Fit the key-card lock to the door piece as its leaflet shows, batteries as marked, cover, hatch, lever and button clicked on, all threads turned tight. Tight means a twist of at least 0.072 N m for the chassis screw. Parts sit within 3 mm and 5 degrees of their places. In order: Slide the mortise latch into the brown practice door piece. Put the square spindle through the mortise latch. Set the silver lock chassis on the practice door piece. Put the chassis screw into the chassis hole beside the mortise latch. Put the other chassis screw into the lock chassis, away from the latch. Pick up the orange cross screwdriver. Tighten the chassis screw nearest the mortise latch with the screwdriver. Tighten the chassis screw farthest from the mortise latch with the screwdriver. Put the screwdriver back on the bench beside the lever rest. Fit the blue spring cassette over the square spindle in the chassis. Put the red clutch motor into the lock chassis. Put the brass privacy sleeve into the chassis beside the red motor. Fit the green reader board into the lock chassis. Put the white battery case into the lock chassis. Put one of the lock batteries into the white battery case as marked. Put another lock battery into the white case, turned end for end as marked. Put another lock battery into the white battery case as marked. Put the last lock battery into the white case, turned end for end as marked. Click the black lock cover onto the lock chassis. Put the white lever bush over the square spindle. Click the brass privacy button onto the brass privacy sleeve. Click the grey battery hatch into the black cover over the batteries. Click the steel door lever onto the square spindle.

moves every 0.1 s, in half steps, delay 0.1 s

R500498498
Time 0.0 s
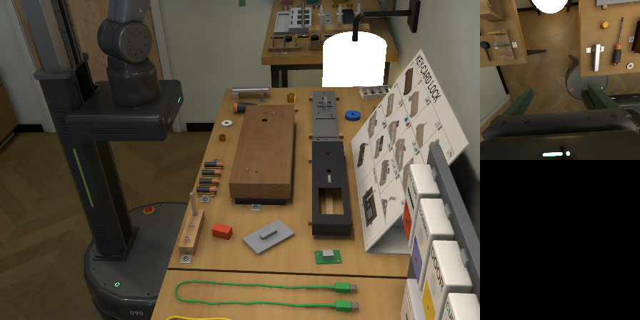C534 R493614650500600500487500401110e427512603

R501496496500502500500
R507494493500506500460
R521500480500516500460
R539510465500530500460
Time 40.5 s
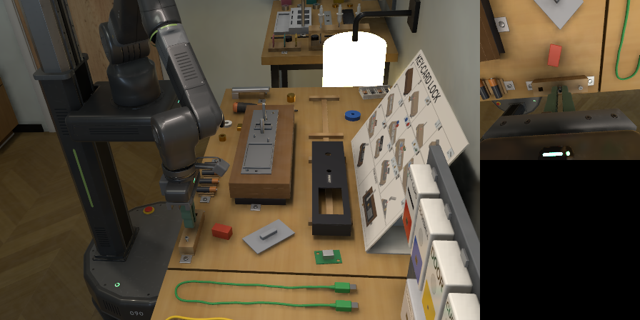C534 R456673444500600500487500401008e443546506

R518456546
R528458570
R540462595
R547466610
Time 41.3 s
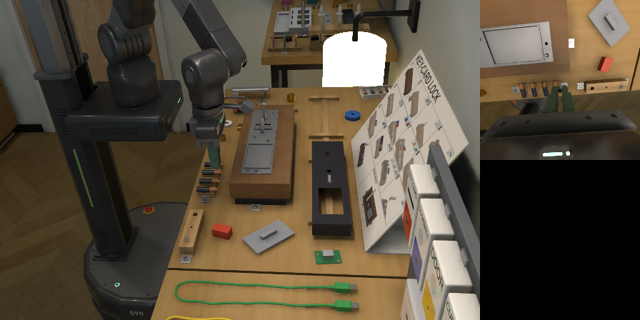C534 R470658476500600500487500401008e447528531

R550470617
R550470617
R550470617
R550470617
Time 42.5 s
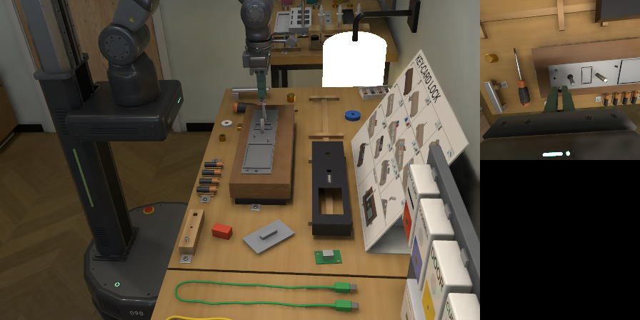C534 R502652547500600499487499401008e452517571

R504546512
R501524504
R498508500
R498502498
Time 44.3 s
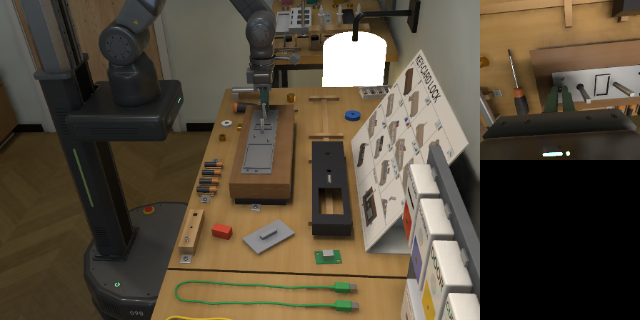C534 R503664549500600499487499401008e463524572

hold
hold
hold
R498498500
R498496500
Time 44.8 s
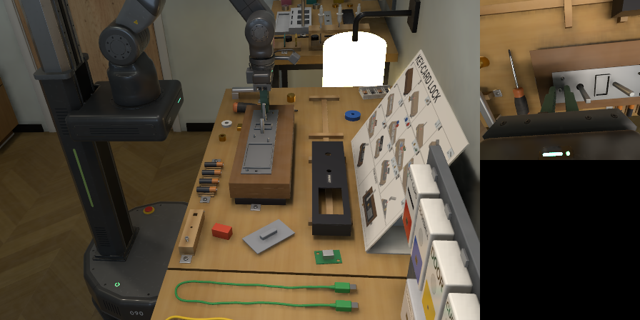C534 R503663549501600499487499401016e463524572

R498494500
R498488500
R498482500
R498468500
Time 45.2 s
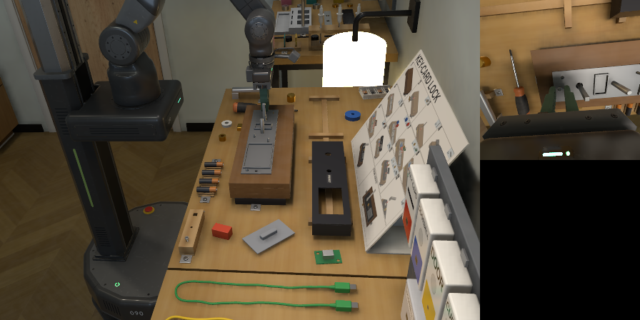C534 R503662549501600499487499401016e462523572

R498450500
R495440493
R488442480
R480454453500500502509
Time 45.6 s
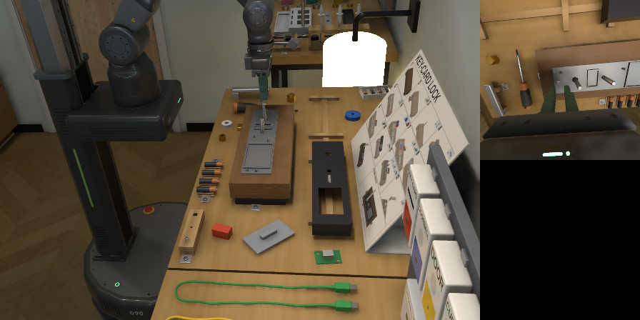C534 R502653548501600499487499401016e454519573

R469472424
R459490399
R453504386
R449512379
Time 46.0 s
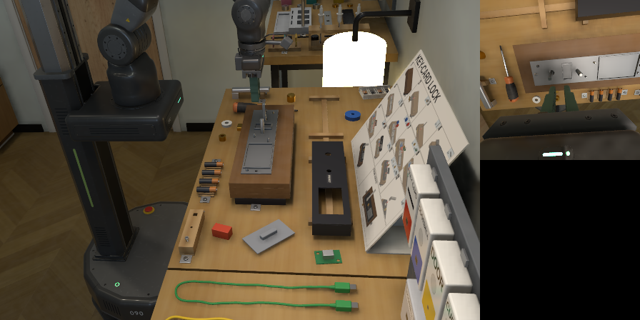C534 R495647530500600499487499401024e448516567

R449518377
R447522379
R449522379
R449522379
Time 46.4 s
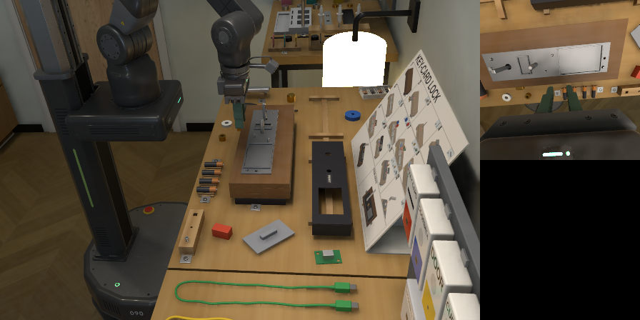C534 R484651505500600500487500401025e448519553

R449522379500500500500
R449522379
R449522379
R449520379
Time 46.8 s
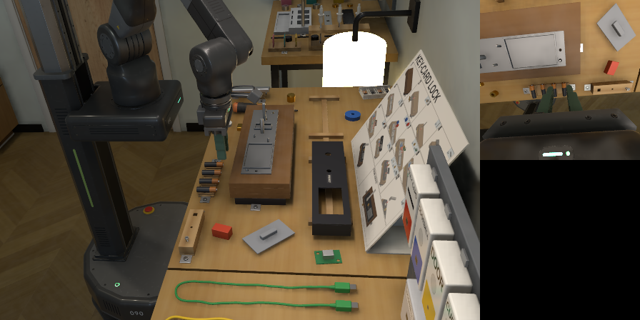C534 R473655479500600500487500401025e447525536

R450520381
R450522381
R450522381
R453520390
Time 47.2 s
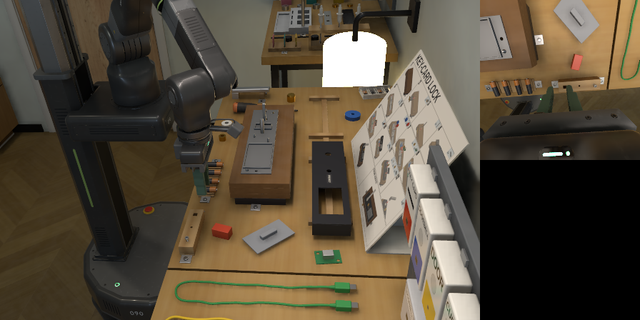C534 R463660453500600500487500401025e444535518

R460520405
R470520432
R483516460
R493508483
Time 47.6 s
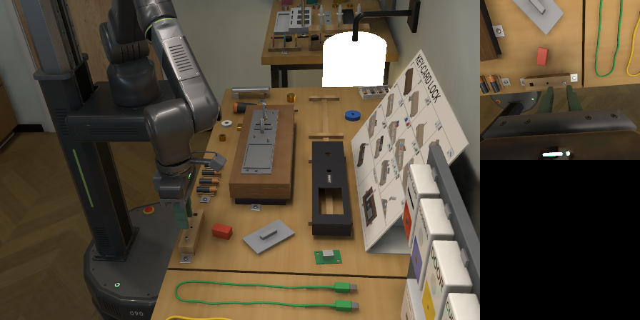C534 R455664434500600500487500401025e441545505

R497502496
hold
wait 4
R500498502
hold
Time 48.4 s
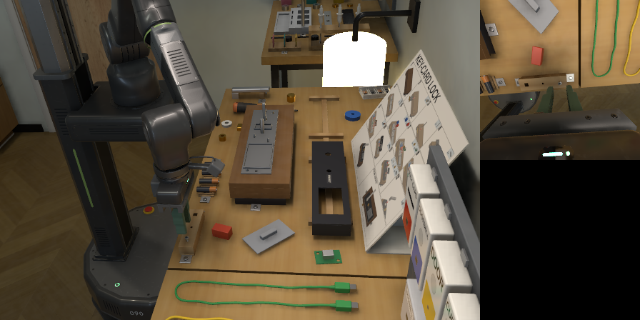C534 R454665433500600500487500401025e441547503

R500498502
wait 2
R500508502
R500518502
R500530502
R500536502
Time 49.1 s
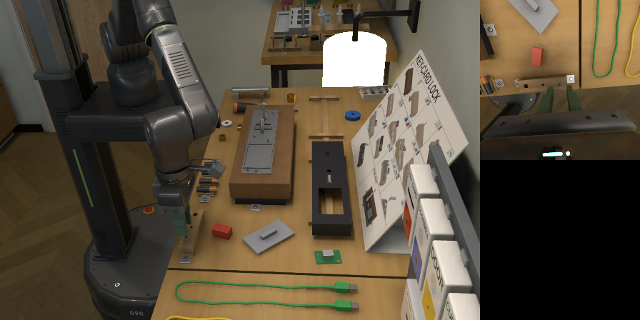C534 R455667433500600500487500401025e441548503

R501530504
R498516502
R498506502
hold
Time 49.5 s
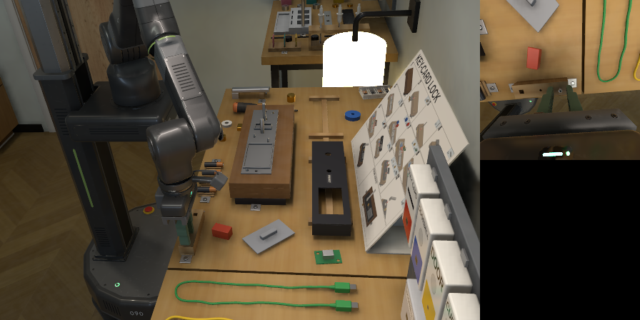C534 R455673433500600500487500401025e442551500

hold
R498498502500500500482
hold
hold
hold
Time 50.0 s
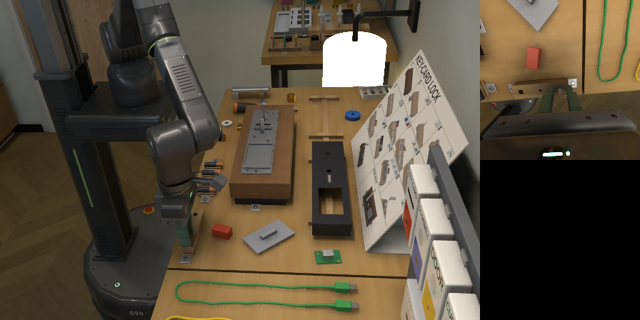C534 R455674433500600500487500401022e442552500

R500500502
hold
R500500502500500500497
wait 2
R498494502
R501488504
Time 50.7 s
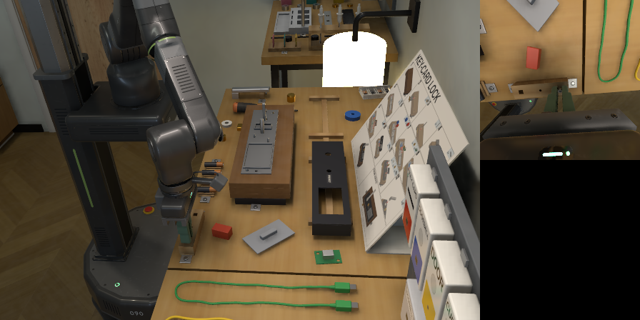C534 R455674433500600500487500401008e442552500

R508476511
R516466522
R534460545
R551460562
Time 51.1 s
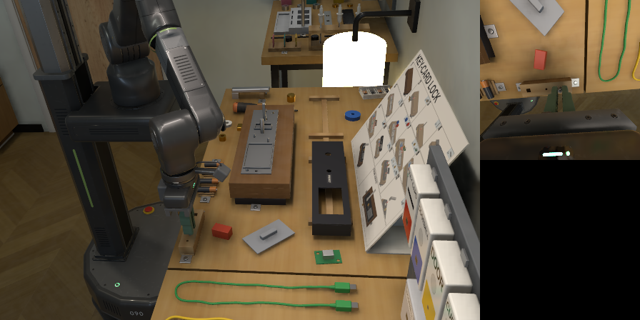C534 R457668436500600500487500401008e443549503

R568464580
R576468589
R579470594
R579472594
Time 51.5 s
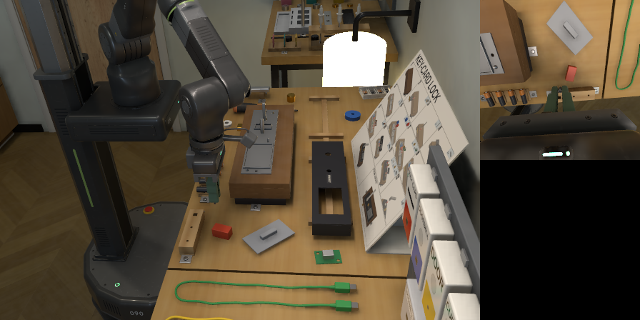C534 R472661453500600499487499401008e448540515

R576478593
R573486587
R561498573
R544508556
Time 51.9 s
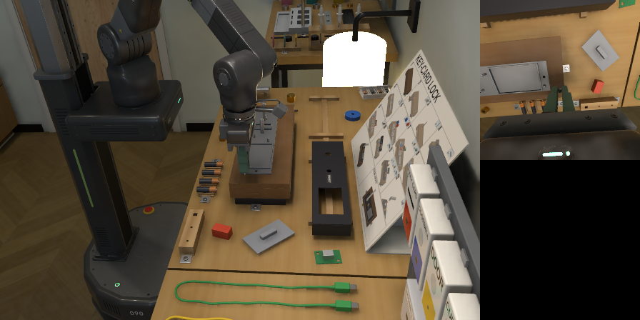C534 R489658472500600499487499401008e455534528

R524512533
R511510514
R501504506
hold
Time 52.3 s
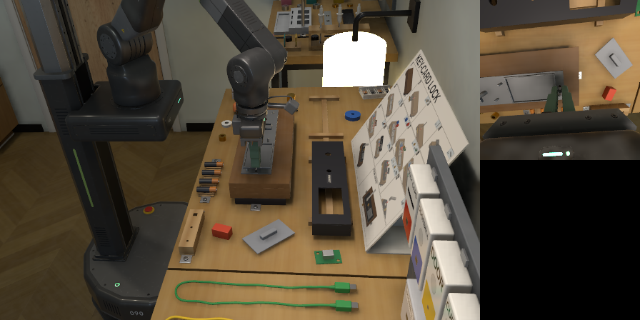C534 R494660477500600500487500401008e459534532

R498498502
hold
R498500502502500500500
R498500502508500499500
R498502502514500498500
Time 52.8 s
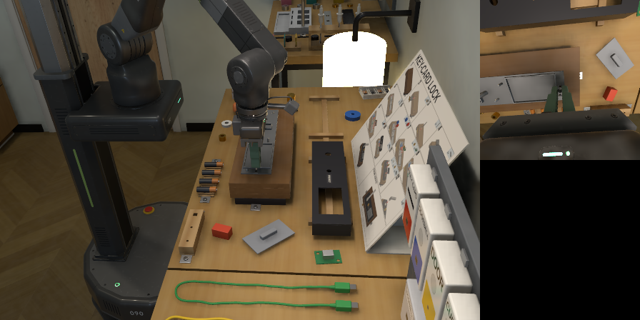C534 R494661478500600501487501401008e459535531

R498506500510500498500
R498510502504500499500
R499508504
R498506502
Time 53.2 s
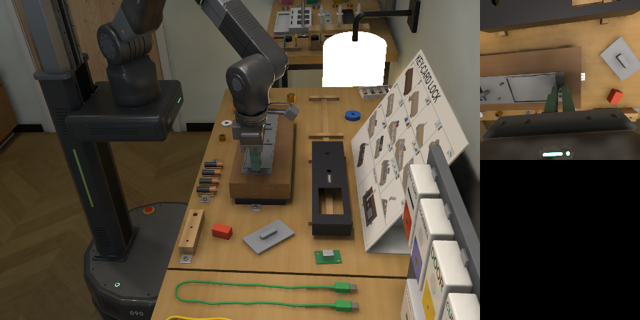C534 R494662478501600507487507401008e459536529

hold
R498500502
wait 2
R498498500500500500508
hold
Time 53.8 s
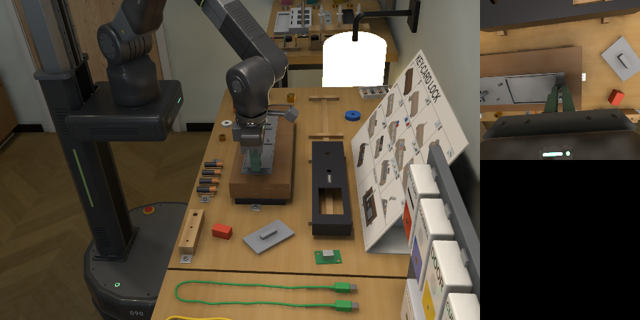C534 R494663478501600507487507401008e460537528

hold
hold
hold
hold
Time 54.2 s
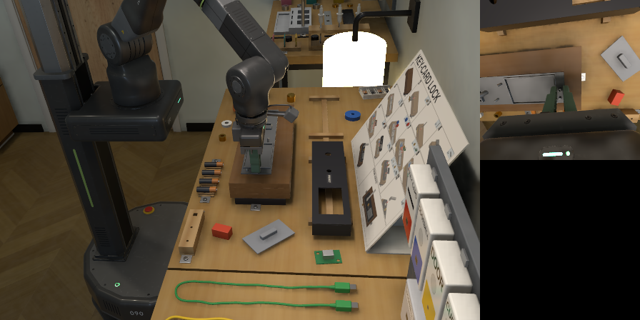C534 R493663477501600507487507401016e460537528

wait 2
R498496502
R498492502
R499490504
R499488508
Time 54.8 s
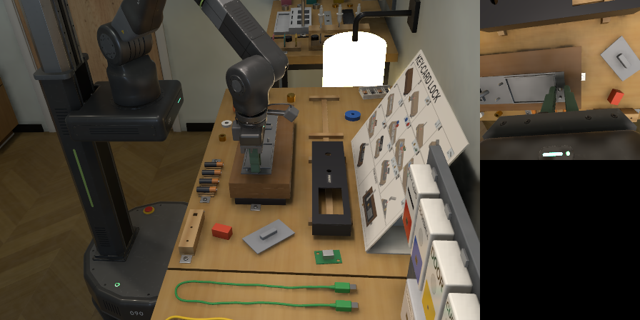C534 R493663478501600507487507401016e460537528

R497482519500500500540
R495474543
R492468572498502500500
R490464601
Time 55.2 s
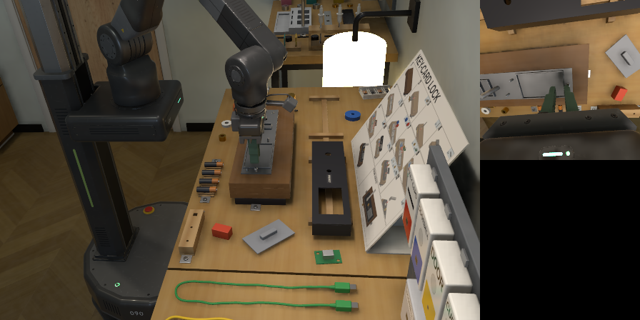C534 R493658484501600507487507401016e458533532

R489466619498502500500
R489474628498502500500
R489484628498502500500
R489498630498500500500
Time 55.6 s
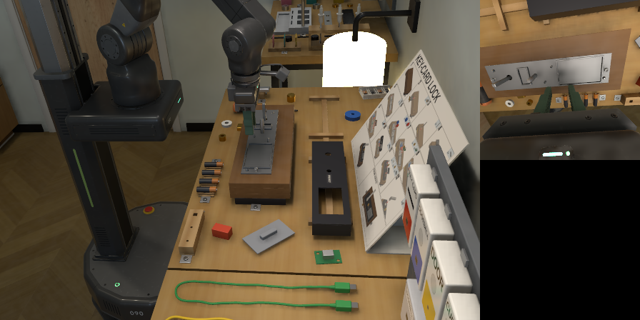C534 R491652509501600505485505401044e453523548

R487510630498502500500
R487516630498502500500
R489518630
R489520630498502500500
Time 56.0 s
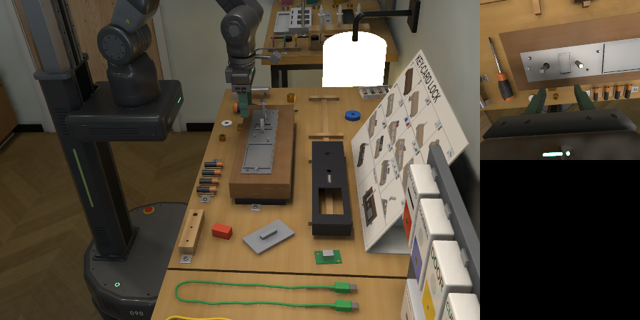C534 R489655536500600502484502401056e450518563

R489522630
R489524630
R490528625500502500500
R490536611498502500500
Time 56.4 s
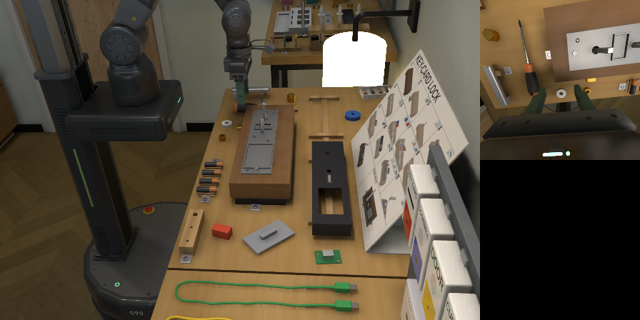C534 R487659563500600501483501402056e451517578

R491542595
R495538568
R497528541
R499514518
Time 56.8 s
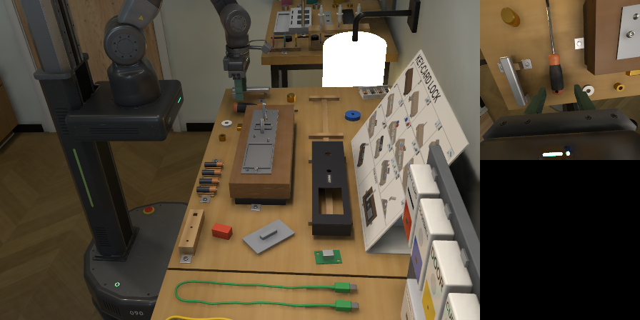C534 R486667581500600499482499402056e457521591

hold
R500500500
hold
hold
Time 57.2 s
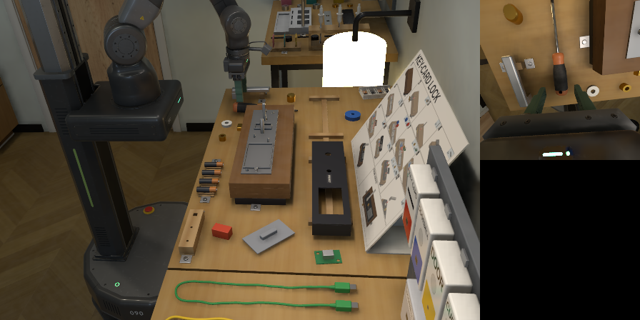C534 R486669583500600500482500402056e459522593

hold
R498500498
R497500496
hold
R500500498
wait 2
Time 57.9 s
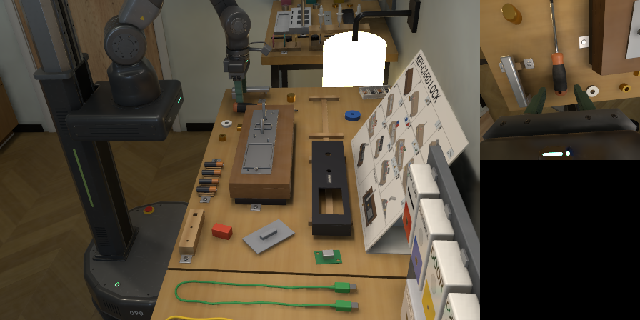C534 R486669582500600500482500402056e459522593

R498506500
R498516500
R498530498500498500500
R498542498
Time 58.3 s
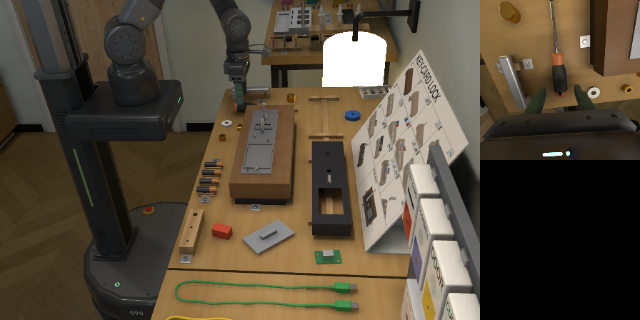C534 R486670582500600500482500402056e461523593

R500544498
R500538500
R500524500
R498514500
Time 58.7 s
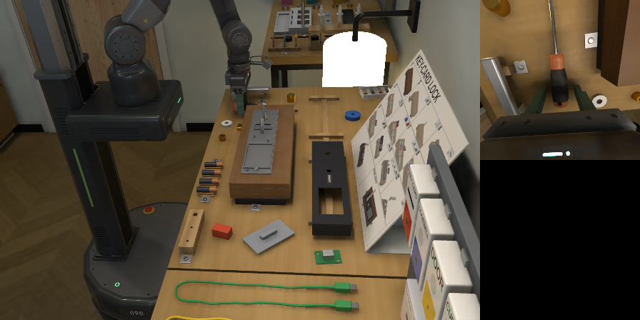C534 R486680582500600500483500401056e471530595

hold
hold
hold
R498500498500500500496
hold
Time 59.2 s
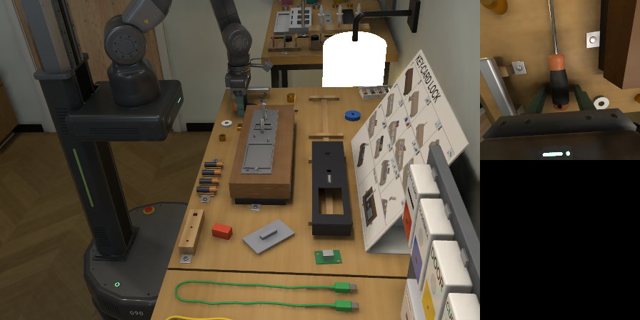C534 R486681582500600500483500401056e473532596

hold
hold
R500500500500500498496
hold
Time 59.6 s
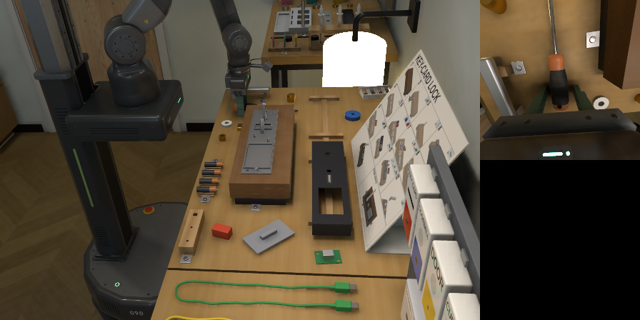C534 R486681582500600500483500401052e473532596

R498498500500500500496
hold
R498498498500500500496
hold
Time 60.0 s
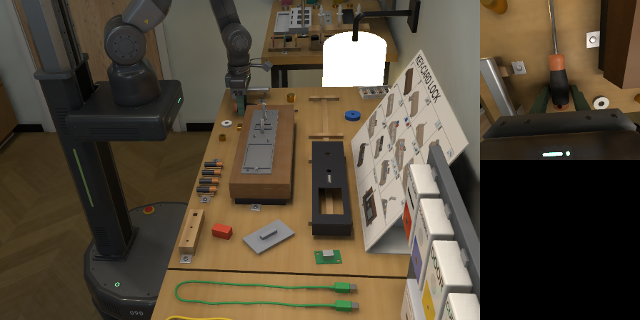C534 R486681582500600500483500401044e473532596

R500500500500500500496
R500500500
R498500500500500500496
hold
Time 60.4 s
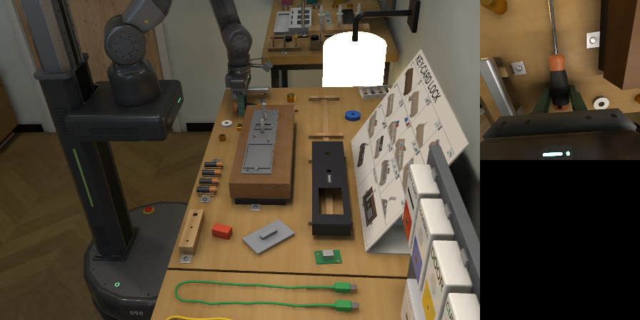C534 R486681582500600500483500401033e473532596

R498498498500500500496
hold
hold
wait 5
R498494500
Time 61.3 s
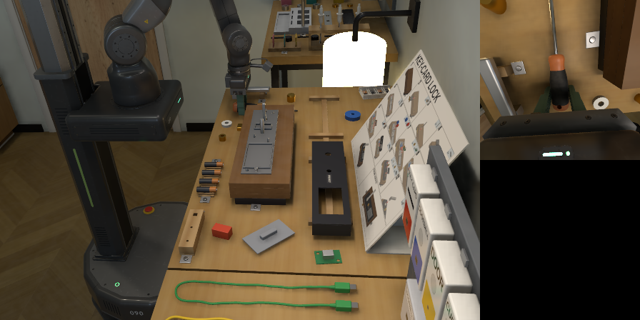C534 R486681582500600500483500401033e473532596

R498486498
R492472491500500502500
R485454482501500504500
R474434468501500508500
